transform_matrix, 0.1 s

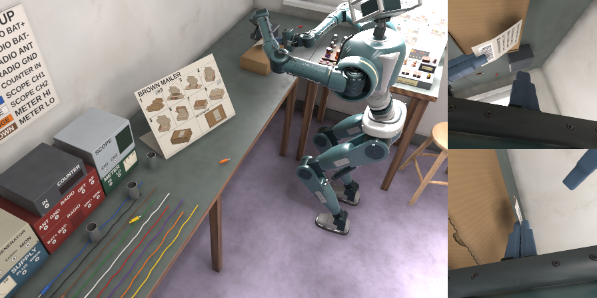R 557 -190 133, 96 -5 -26, 26 -1 97, 0. L 616 -145 211, 31 -70 -64, 88 -4 47, 0. Base. Camera -100 1553 1083, 35 -63 -69, -88 -48 0
right matrix: 0.049 0.260 0.964 0.557 0.999 -0.014 -0.047 -0.190 0.001 0.965 -0.261 0.133; gripper: 0.000
left matrix: 0.352 0.884 0.307 0.616 0.713 -0.041 -0.700 -0.145 -0.606 0.466 -0.645 0.211; gripper: 0.000
base: 0.000 0.000 0.000

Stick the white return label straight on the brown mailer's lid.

right matrix: 0.036 0.296 0.954 0.552 0.999 -0.014 -0.033 -0.197 0.004 0.955 -0.297 0.117
left matrix: 0.353 0.883 0.309 0.623 0.714 -0.041 -0.699 -0.176 -0.605 0.468 -0.645 0.177
